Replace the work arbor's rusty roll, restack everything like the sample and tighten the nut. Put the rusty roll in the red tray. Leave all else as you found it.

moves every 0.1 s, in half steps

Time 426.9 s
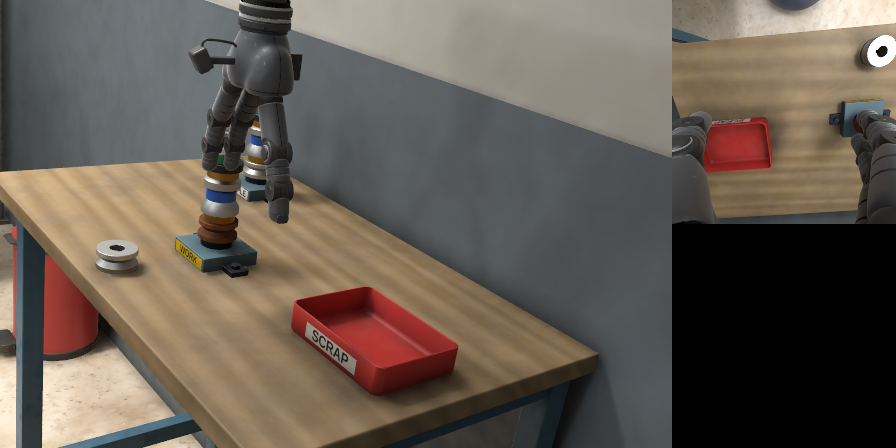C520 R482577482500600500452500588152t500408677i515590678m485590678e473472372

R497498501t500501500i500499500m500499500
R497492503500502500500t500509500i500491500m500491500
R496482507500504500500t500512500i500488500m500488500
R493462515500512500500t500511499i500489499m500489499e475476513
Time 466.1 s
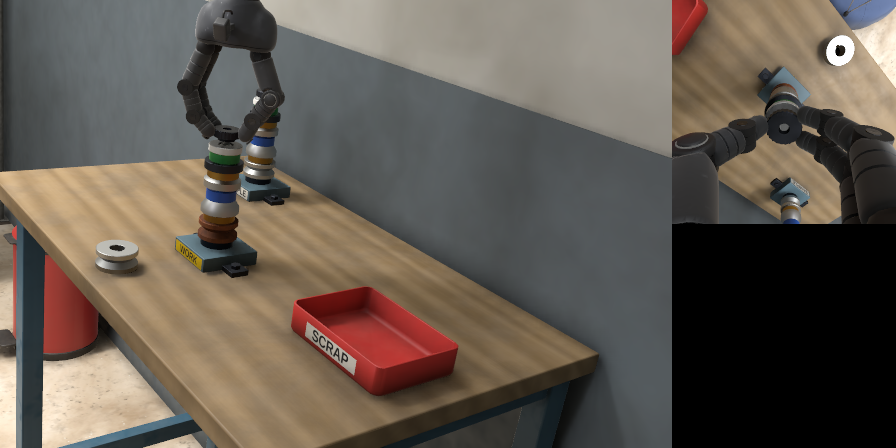C520 R469575529500600499401500511029t500472676i515523677m485524677e443461419

R494494505502382501500
R494494505503378499500
R494494505503378499500
R492494504501378498500e445478516
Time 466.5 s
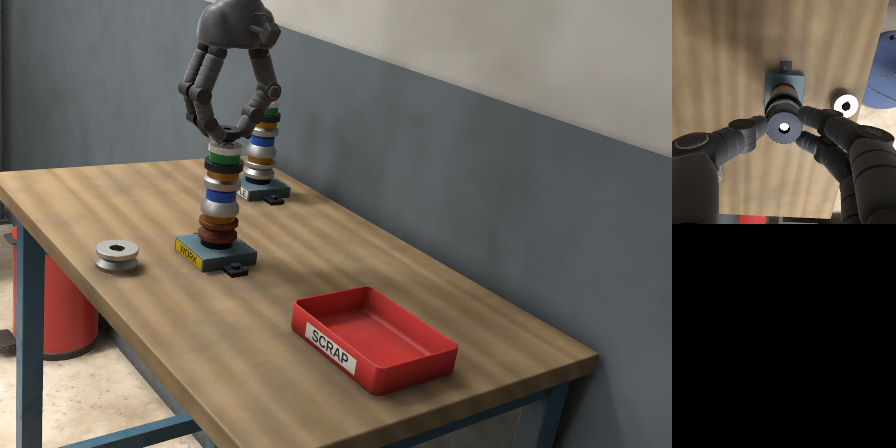C520 R470575529500600500428499431029t500472676i515523677m485524677e433455420

R492494504501378498500
R492494504500380500500e446484519
R492494504502384501500t500515495m500491497
R493494502502390501500
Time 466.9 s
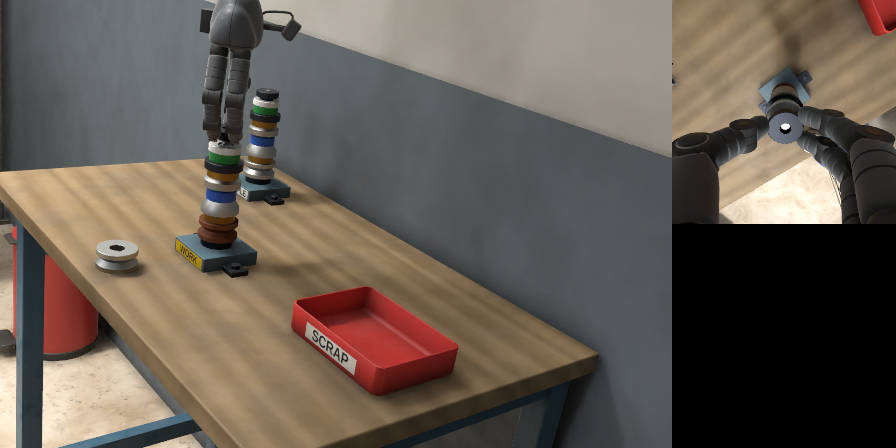C520 R469574530500600500505500400029t500473676i515524677m485526678e421451423

R493494502500396500500e475496513
R493496502500402500500e491500510
R494498500500404500500e501502503
R496498501500402500500e506504500
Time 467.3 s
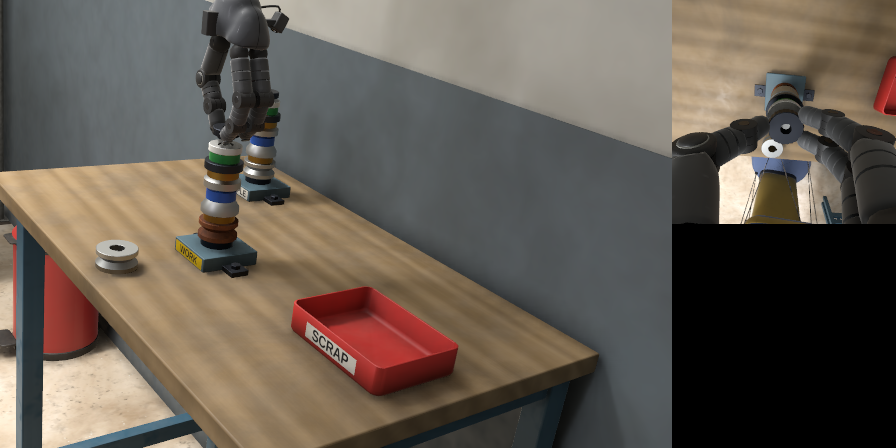C520 R469574530500600500570499428029t500474676i515525677m485526678e416450425

R496498501500402500500e506504502
R496496501500404500500e506504502
R496494501500404500500e506504502
R497492501500408500500e506504502
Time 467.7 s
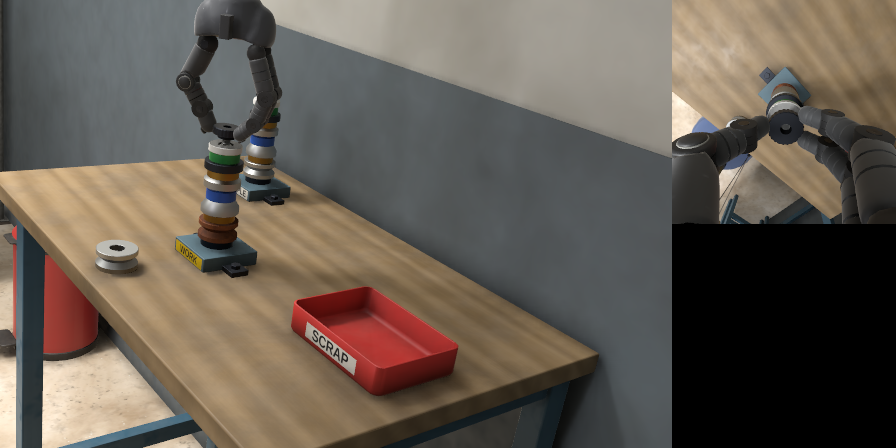C520 R469574530500600500600500491029t500474676i515525677m485526678e416450425

R498492499500422500500t500512496i500490497e504502501
R498492499500444500500e504502501
R497494501500472500500e505504504
R497496501500490500500
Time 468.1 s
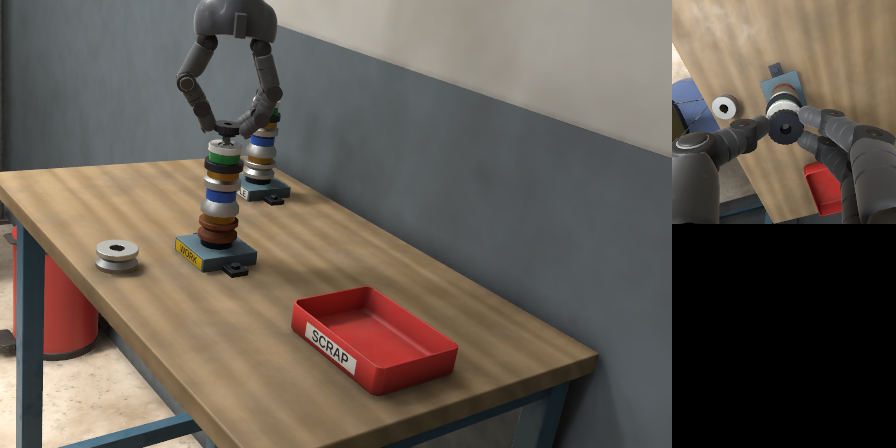C520 R469573530500600500597500525029t500473676i515524677m485526678e416450424

hold
hold
R498486499
R498476499e510500495
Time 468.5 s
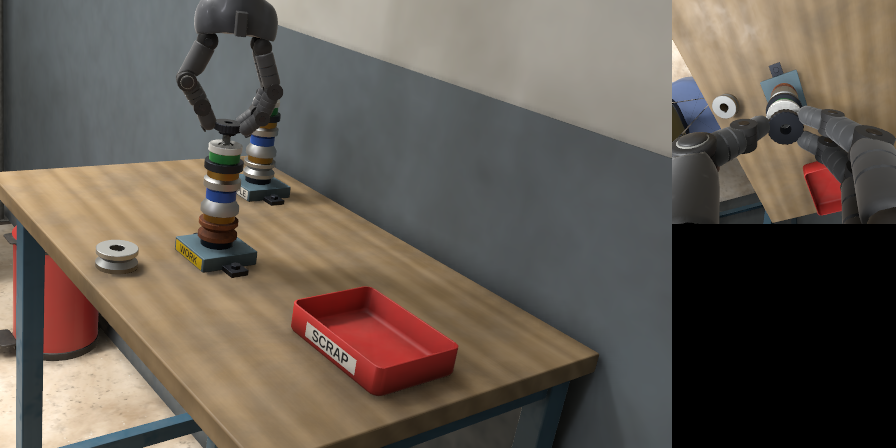C520 R469572530500600500597500525029t500474676i515524677m485526678e416450424

R497466501500502500500e518500489
R501466503500506500500e523506493
R513478512500516500500e532516504
R528494524500528500500e548532519
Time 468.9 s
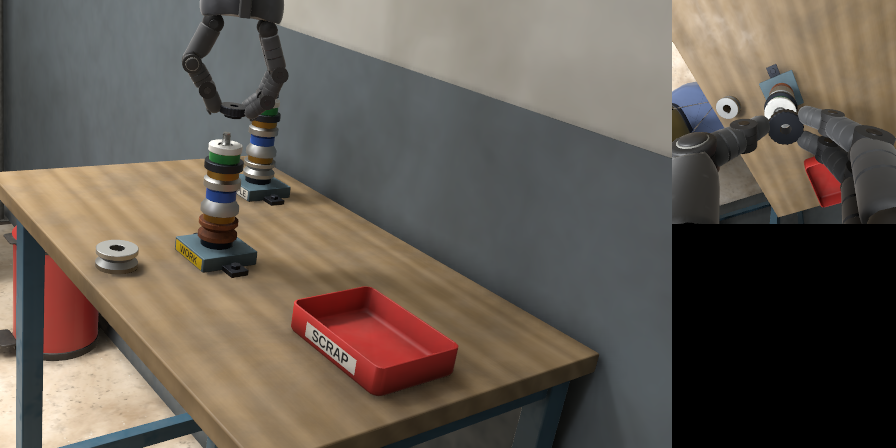C520 R471566531500600500599500517029t500474676i515524677m485526678e420450422

R546514540498544499500e570554537
R560528550499556497500e577572554
R564546556501562498500e583588564
R563562553501562498500e581598568
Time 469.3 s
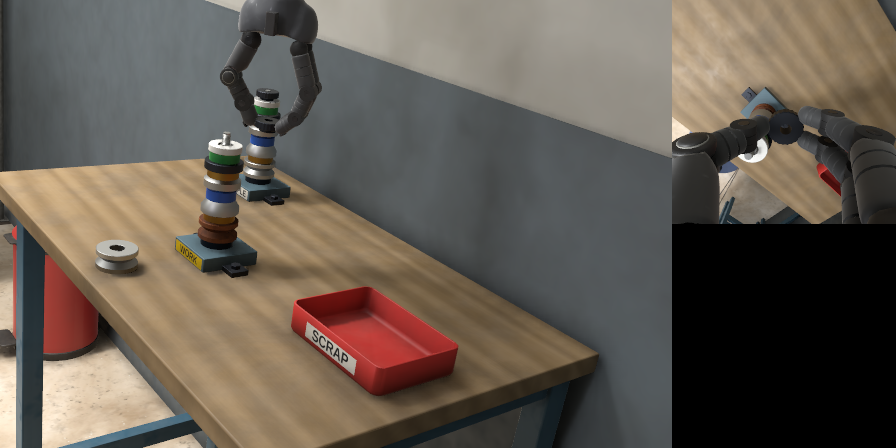C520 R484574542499600500597501477029t500474676i515524677m485526678e436463430

R556574547500558500500e578604566
R551582543499552497500e570608564
R546590540499546497500e563612560
R541594536501542498500e554610555
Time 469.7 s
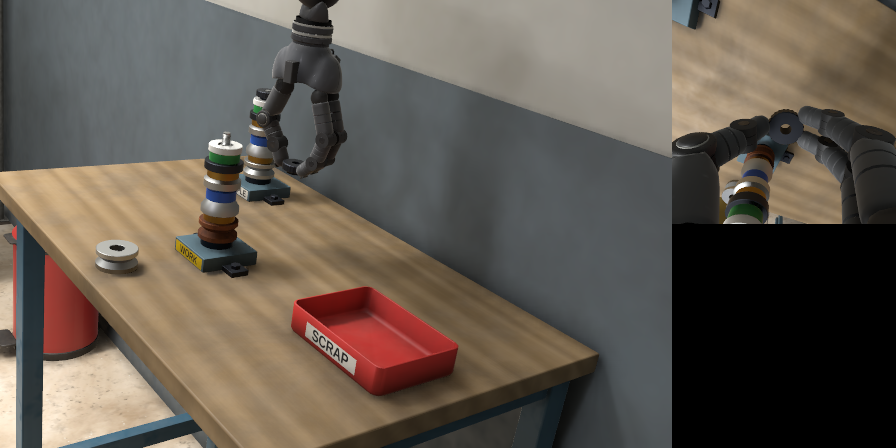C520 R495592551499600500582501443029t500474676i515524677m485526678e451485443

R540594534501540498500e548614553
R538590533501538498500e536608553
R529580528501532498500e524590545
R521568519501524498500
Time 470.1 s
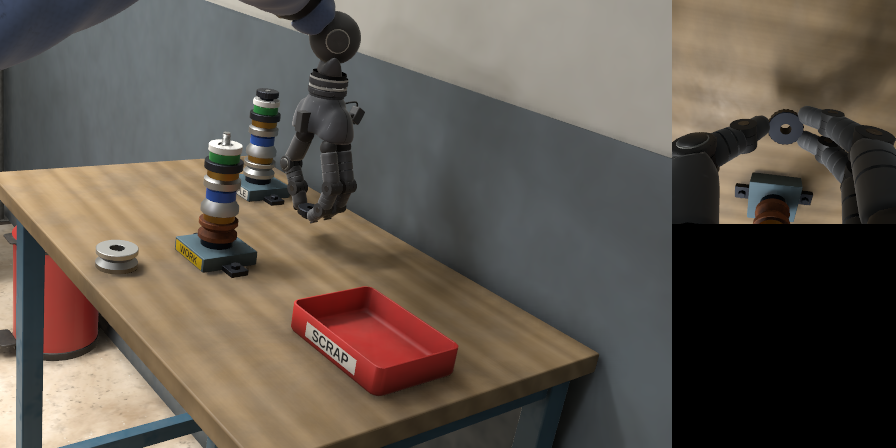C520 R502609556499600500567501426029t500474676i515524677m485526678e459505452

R512552510501514496500
R503542503
R500528500501500498500
R498516499
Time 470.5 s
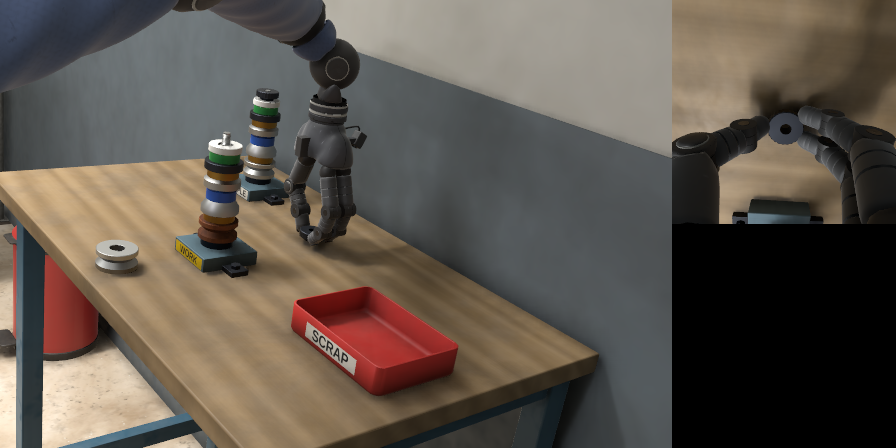C520 R504619558500600500562500422029t500474676i515524677m485526678e462512454

R497504501
hold
R498496499i500489496m500488496
hold
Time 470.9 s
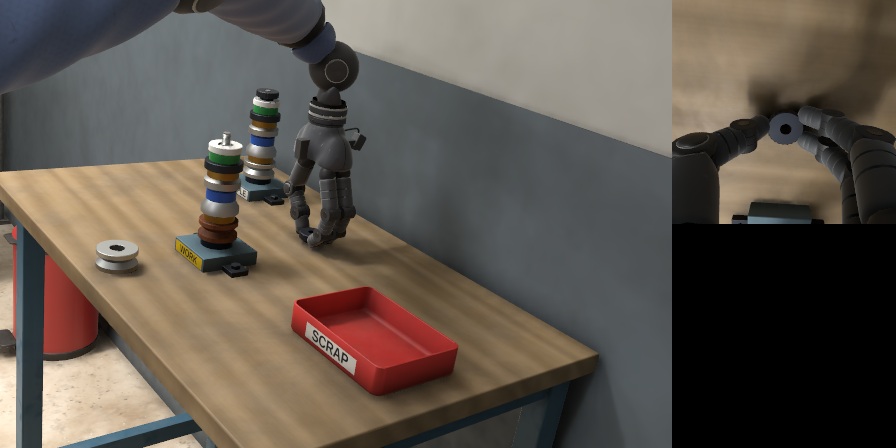C520 R504620558500600500562500422029t500473676i515524677m485526678e462512454

hold
hold
R499498497
R501498496
hold
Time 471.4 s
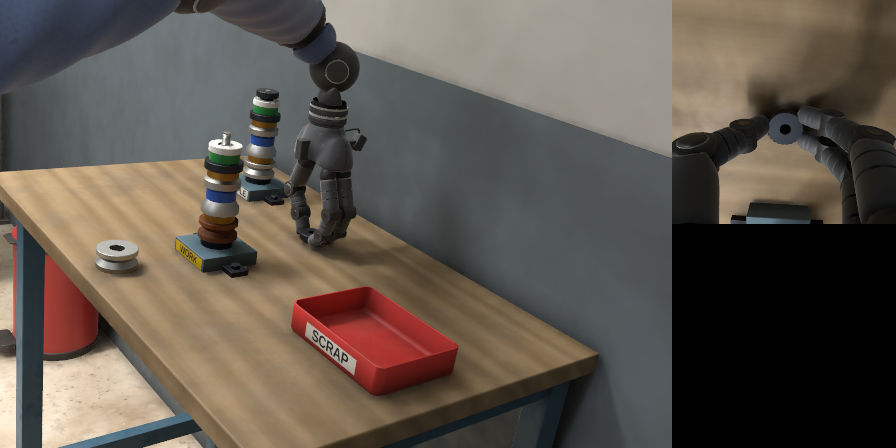C520 R504620558500600500562500422029t500473676i515524677m485525677e462512453

hold
R496496499
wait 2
R498500499
R498502499
